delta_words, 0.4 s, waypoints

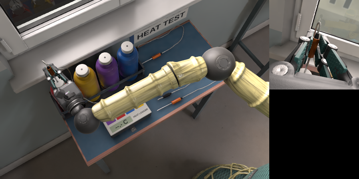R -301 839 439, -61 -2 79, 79 0 61, 15. Base. Camera 1195, 0 92 40, 100 0 0

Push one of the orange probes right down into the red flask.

R down 13 close 15 B500500500
